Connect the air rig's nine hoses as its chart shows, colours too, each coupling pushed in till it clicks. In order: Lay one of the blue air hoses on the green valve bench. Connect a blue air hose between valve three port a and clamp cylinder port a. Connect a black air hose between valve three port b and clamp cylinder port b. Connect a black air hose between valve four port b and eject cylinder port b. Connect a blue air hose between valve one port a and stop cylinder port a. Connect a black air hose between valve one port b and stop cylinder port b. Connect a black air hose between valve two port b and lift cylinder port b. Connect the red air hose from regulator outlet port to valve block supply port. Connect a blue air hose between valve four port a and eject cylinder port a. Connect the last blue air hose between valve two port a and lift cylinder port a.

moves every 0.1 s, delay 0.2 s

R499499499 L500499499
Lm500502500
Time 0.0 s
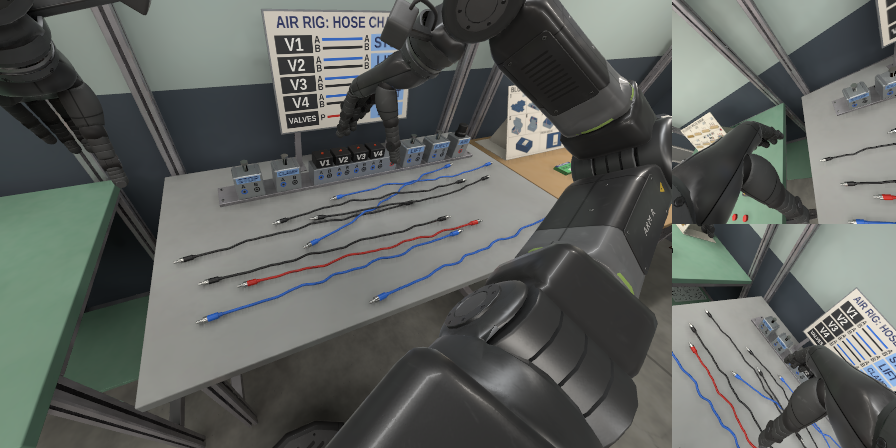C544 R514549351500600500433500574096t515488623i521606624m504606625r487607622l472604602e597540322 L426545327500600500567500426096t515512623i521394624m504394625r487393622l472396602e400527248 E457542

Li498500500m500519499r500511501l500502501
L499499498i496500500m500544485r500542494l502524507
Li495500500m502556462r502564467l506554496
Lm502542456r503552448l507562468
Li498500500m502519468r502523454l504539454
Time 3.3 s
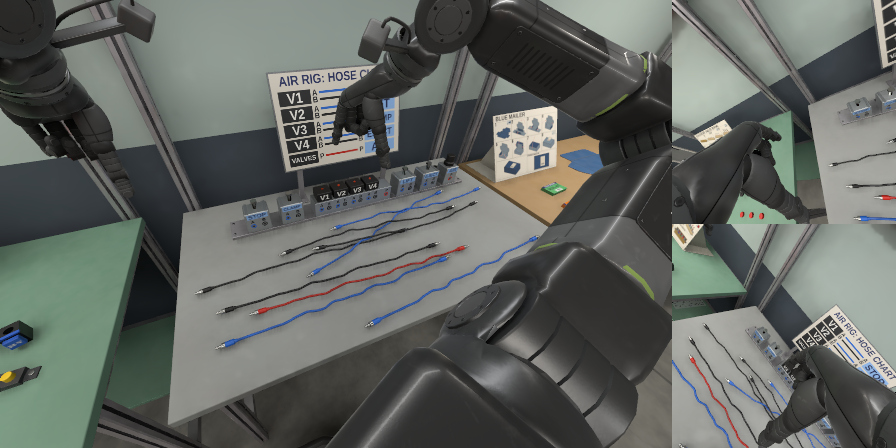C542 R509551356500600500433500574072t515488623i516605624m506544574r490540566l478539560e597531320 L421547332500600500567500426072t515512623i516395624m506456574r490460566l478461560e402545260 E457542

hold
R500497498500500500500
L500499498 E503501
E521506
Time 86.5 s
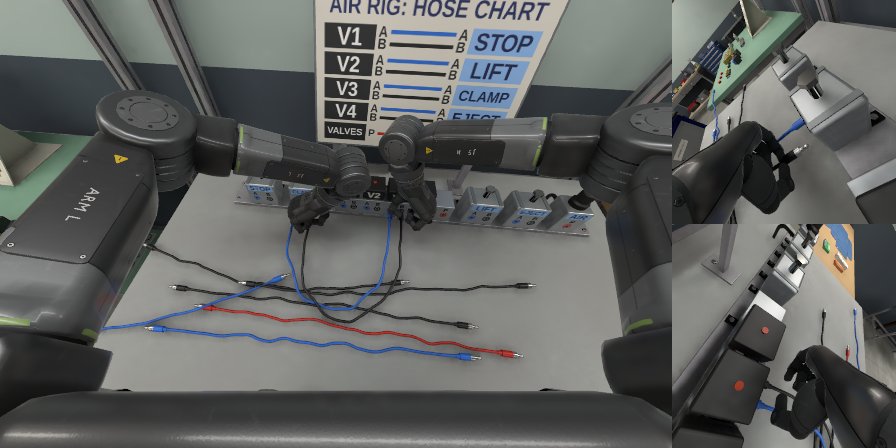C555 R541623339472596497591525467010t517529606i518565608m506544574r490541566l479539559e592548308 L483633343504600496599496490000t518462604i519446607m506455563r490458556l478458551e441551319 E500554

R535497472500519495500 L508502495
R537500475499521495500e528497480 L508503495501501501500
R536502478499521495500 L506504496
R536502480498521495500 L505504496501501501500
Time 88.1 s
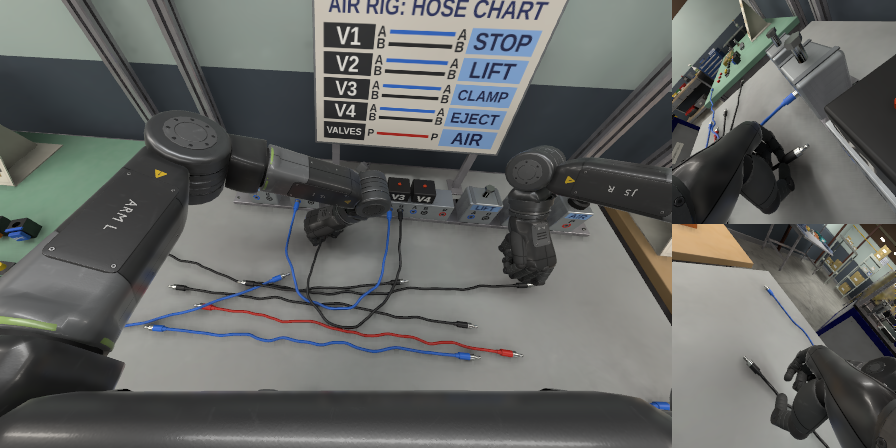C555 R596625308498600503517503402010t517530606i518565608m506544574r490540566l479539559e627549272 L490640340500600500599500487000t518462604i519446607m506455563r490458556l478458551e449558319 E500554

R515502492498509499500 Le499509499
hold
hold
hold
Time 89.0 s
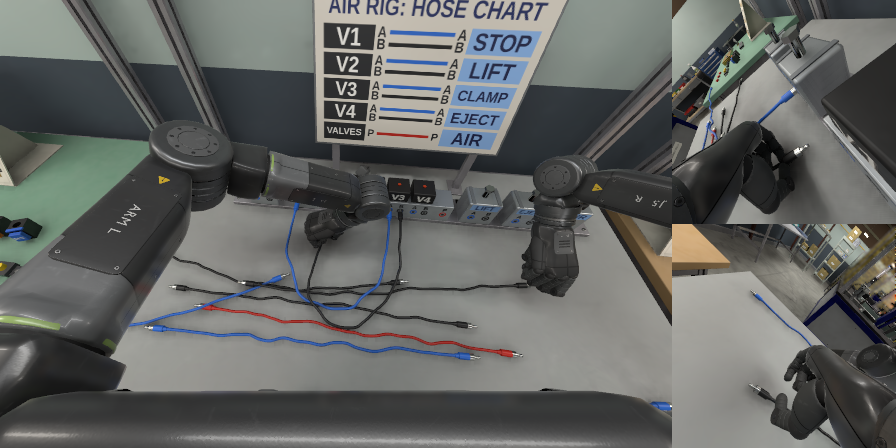C555 R603627305500600500504500400010t517530606i518565608m506544574r490540566l479539559e629549267 L490642340500600500599500487000t518462604i519446607m506455563r490458556l478458551e448560318 E500554

Lt499510503i497490500m500500506
Lt500507501i498492501m500500505r500500504
Lt500502500i499498501l500500501
hold
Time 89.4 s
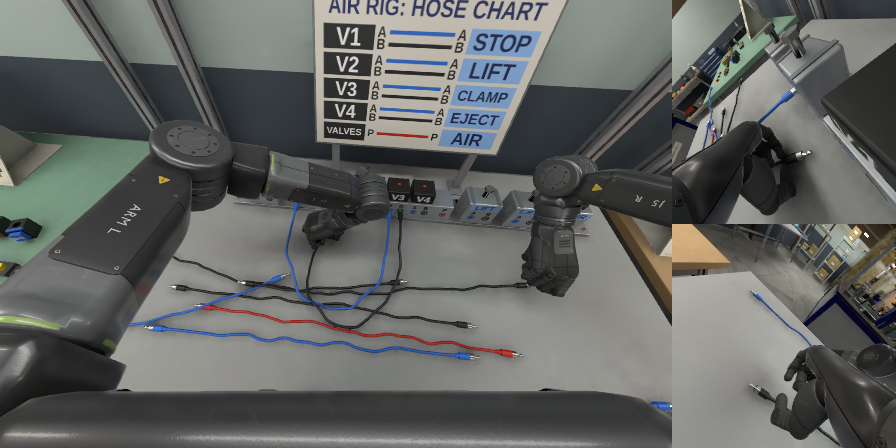C555 R603627305500600500504500400010t517530606i518565608m506544574r490540566l479539559e629549267 L490642339500600500599500487009t518470607i518436607m506456572r490460565l479461559e448560318 E500554

L499500499
L499501499
hold
hold
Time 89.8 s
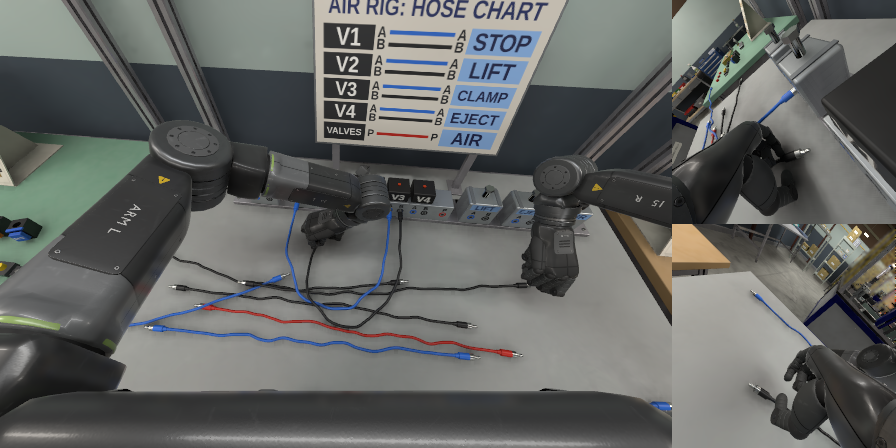C555 R603627305500600500504500400010t517530606i518565608m506544574r490540566l479539559e629549267 L490642340500600500599500487010t518471607i518435608m506457574r490460566l479461559e448560318 E500554

hold
Li500501500
hold
hold
hold
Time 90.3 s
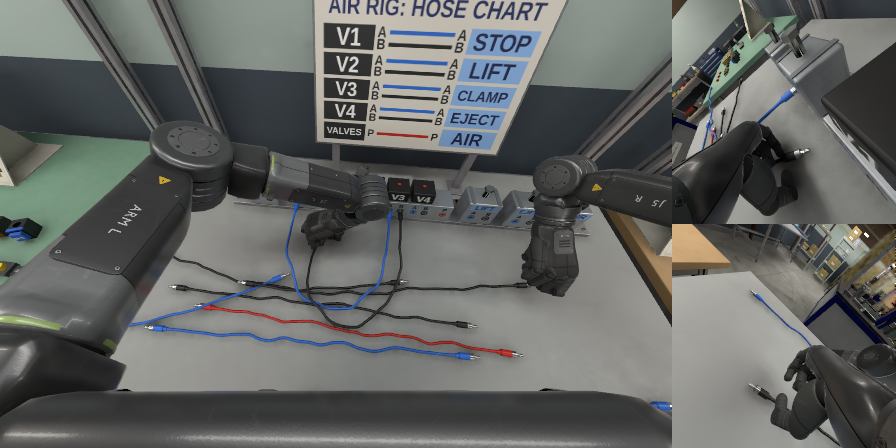C555 R603627305500600500504500400010t517530606i518565608m506544574r490540566l479539559e629549267 L490642340500600500599500487010t518471607i518436608m506457574r490460566l479461559e448560318 E500554

Lt500496499i500504500
Lt500495499i501505500
Lt500495500
Li501505500
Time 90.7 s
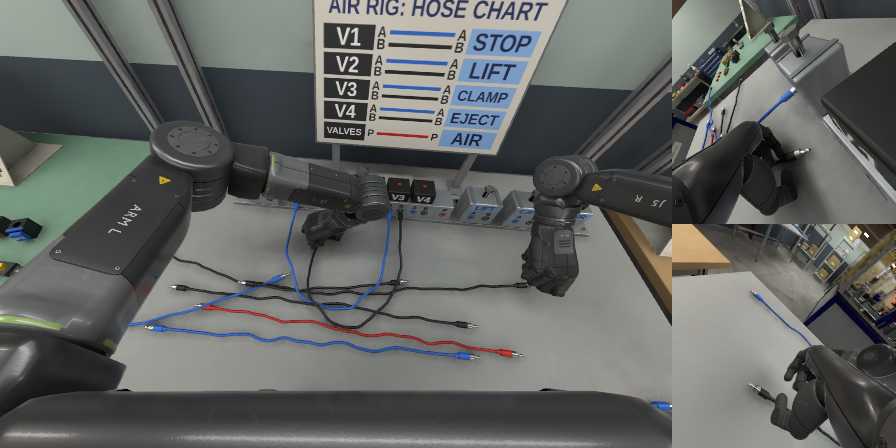C555 R603627305500600500504500400010t517530606i518565608m506544574r490540566l479539559e629549267 L490642340500600500599500487004t518467606i518440607m506457574r490460566l479461559e448561318 E500554

Li500504500
Lt500499500i500504501
L499500500t500498500i500504501
Lt500499500i500499500
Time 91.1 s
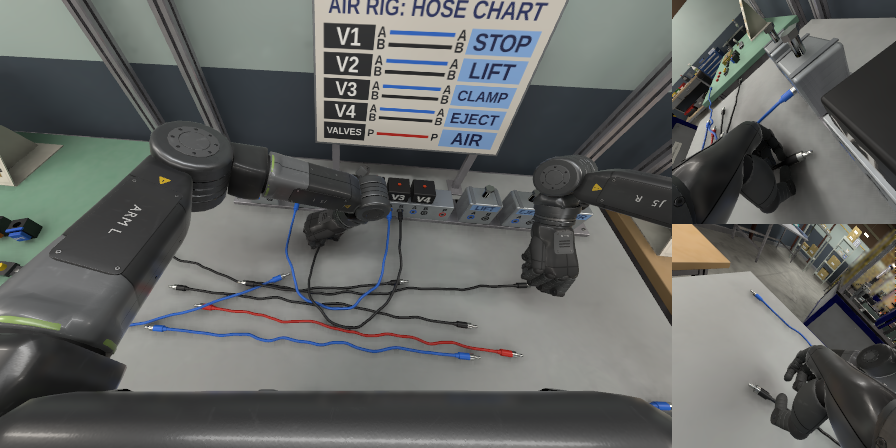C555 R603627305500600500504500400010t517530606i518565608m506544574r490540566l479539559e629549267 L490642340500600500599500487000t518465607i519443608m506457574r490460566l479461559e448561318 E500554

Lt500494497i501506497m500500499r500500499
Lt502485491i503514491m500500497r500500497l500500498
Lt503478485i505521485
Lt503478485i505520485m500500497r500500497l501500497
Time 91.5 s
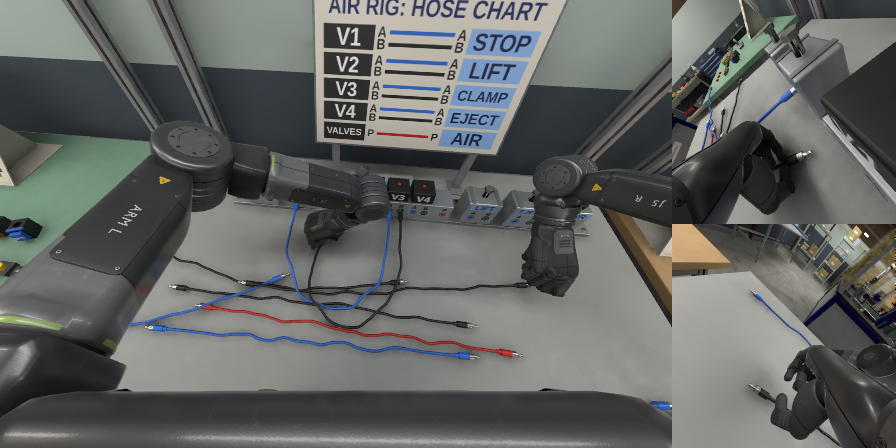C555 R603627305500600500504500400010t517530606i518565608m506544574r490540566l479539559e629549267 L490642340500600500599500487000t518463606i519446607m507457572r490460564l479461558e448561318 E500554

L499497499t503478485i505520486m500500497r500500497
L499491499m500500497l501499498
L499483498m500500497r500500497l500500498
L499475496t503478485i505521485m500500497l500500498
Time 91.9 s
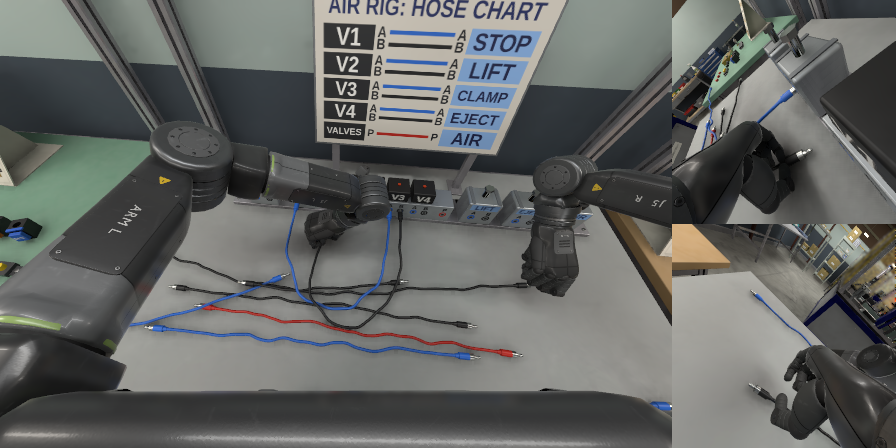C555 R603627305500600500504500400010t517530606i518565608m506544574r490540566l479539559e629549267 L490641340500600500599500487000t518462606i519446607m507457569r490460561l479460556e448560318 E500554

L499470494m500500497r500500497l500500498
L500469492
L500474491t503477484i505521484m500500497r500499498l500499498
L500484494
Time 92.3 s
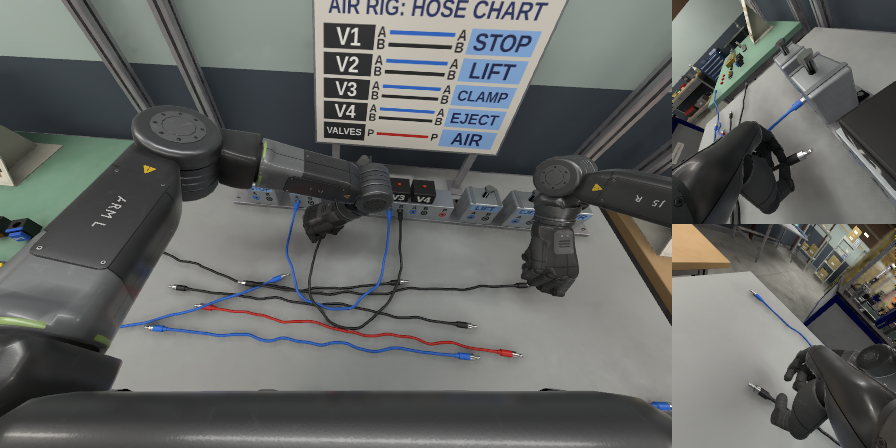C555 R603627305500600500504500400010t517530606i518565608m506544574r490540566l479539559e629549267 L490631338500600500599500487000t518462606i519447607m507457566r490460559l479460553e446554319 E500554

hold
Lm500499499r499499499l500499499
L499499499
hold
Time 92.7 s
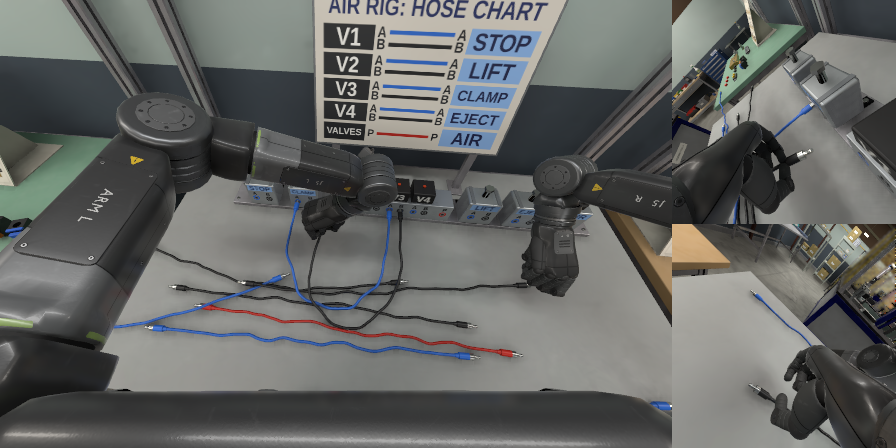C555 R603627305500600500504500400010t517530606i518565608m506544574r490540566l479539559e629549267 L491628337500600500599500487000t518462606i519447607m507456563r490459557l478459552e445552319 E500554

L498489496m500499499r500499499e501487500
L496477494e499475500
Re500500500 L485470490499498498500e484470499
L472475487497496497500
L468489499497495497500
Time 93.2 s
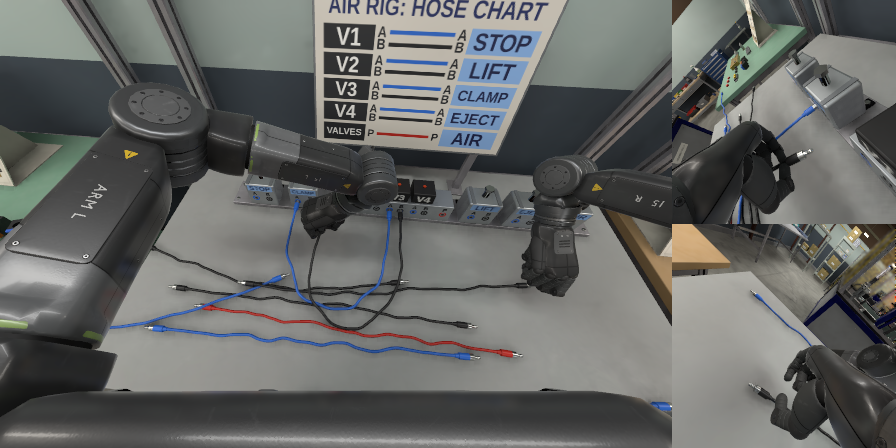C555 R603626305500600500504500400010t517530606i518565608m506544574r490540566l479539559e629549267 L490622335500600500599500487000t518462606i519447607m507455562r490458556l478459551e443544319 E500554

L473510516497495497500
L485524526
L494529525499498499500
L500528518
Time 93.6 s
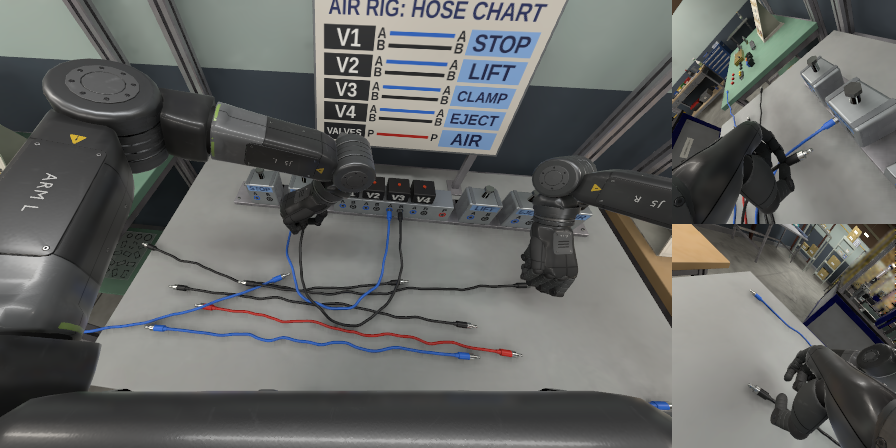C555 R603627305500600500504500400010t517530606i518565608m506544574r490540566l479539559e629550268 L480621337505600497600495493000t518462606i519447607m507455562r490458556l478459551e434545319 E500554

L500524513
L499516507
hold
hold
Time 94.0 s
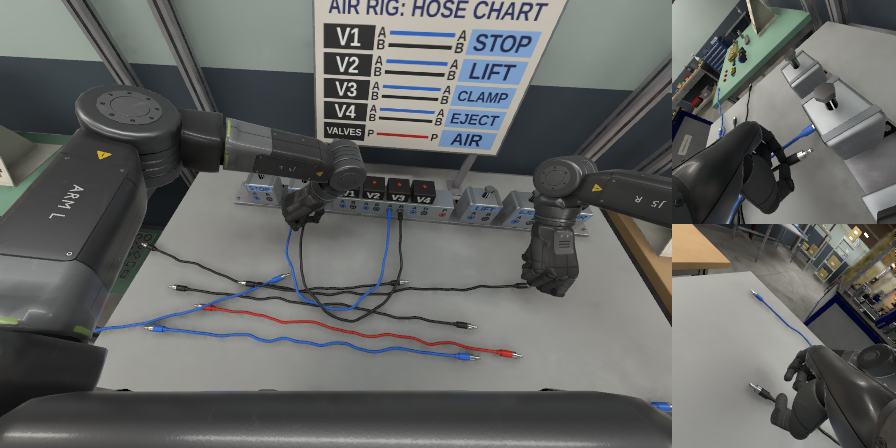C555 R603627305500600500504500400010t517530606i518565608m506544574r490540566l479539559e629550267 L479632344505600496600495494000t518462606i519447607m507455562r490458556l478459551e436551319 E500554

hold
hold
L500501503502500500500
L501502507503499500500
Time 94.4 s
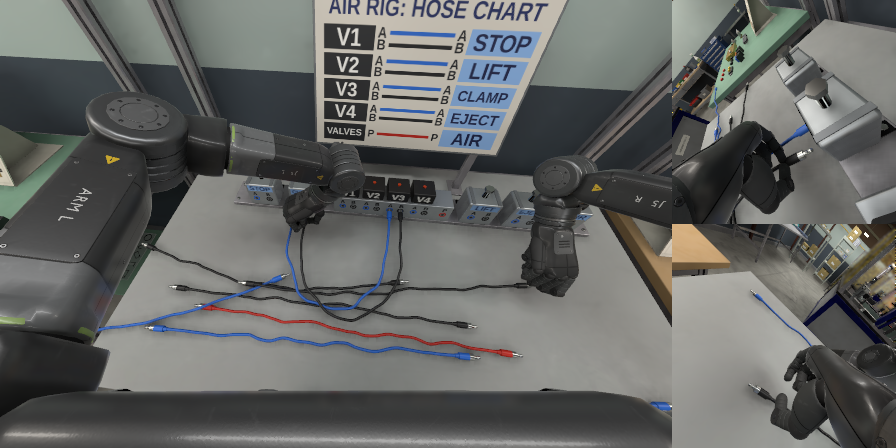C555 R603627305500600500504500400010t517530606i518565608m506544574r490540566l479539559e629550267 L479633345505600496600495494000t518462606i519447607m507455562r490458556l478459551e437551319 E500554

L501502509
L501501508
L500500507
L500499507
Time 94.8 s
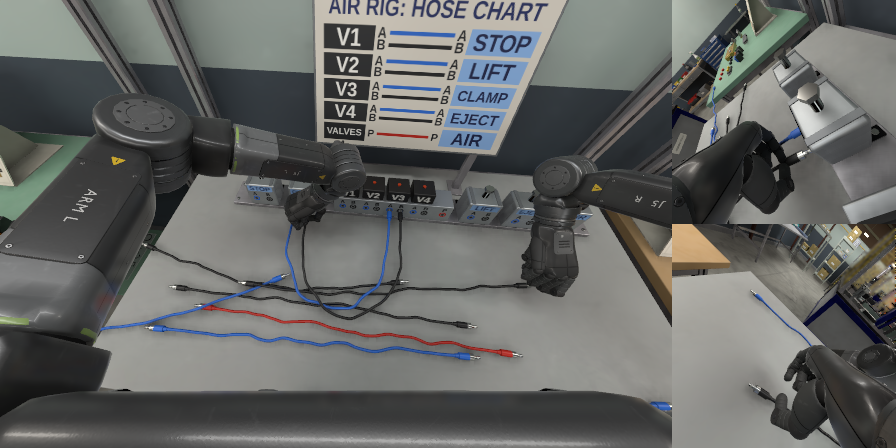C555 R603627305500600500504500400010t517530606i518565608m506544574r490540566l479539559e629550267 L480634348505600499600495495000t518462606i519447607m507455562r490458556l478459551e438552319 E500554

L500499507
L500499507
L500499506501500499500
hold
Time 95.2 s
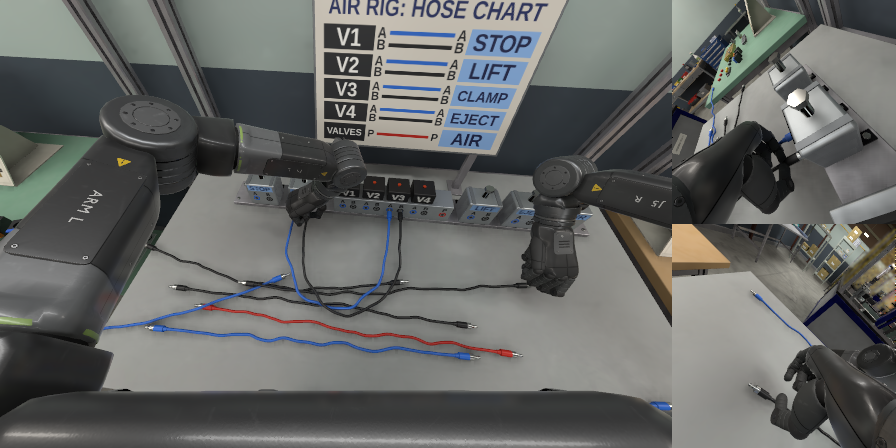C555 R603627305500600500504500400010t517530606i518565608m506544574r490540566l479539559e629550268 L481634351505600499600495495000t518462606i519446607m507455562r490458556l478459551e440553320 E500554

hold
hold
L499497505
L499497508
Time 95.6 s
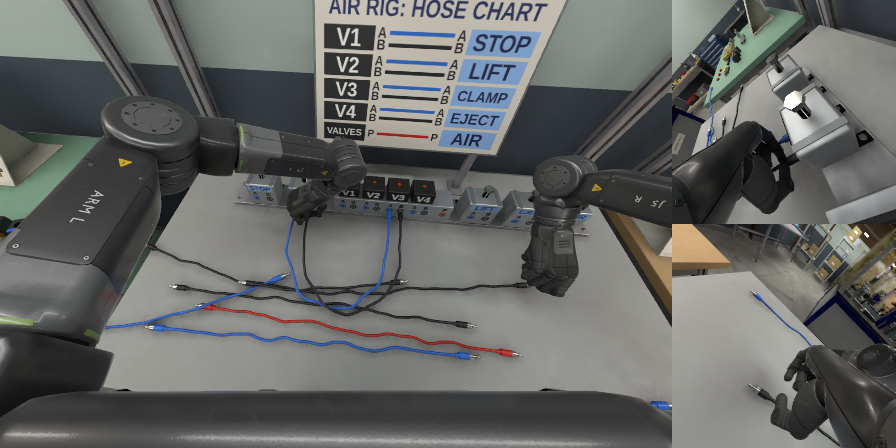C555 R603627305500600500504500400010t517530606i518565608m506544574r490540566l479539559e629550268 L481634351506600499600494495000t518462606i519446607m507455562r490458556l478459551e440553320 E500554

L500497510
L500498511
L500498511
L499498511
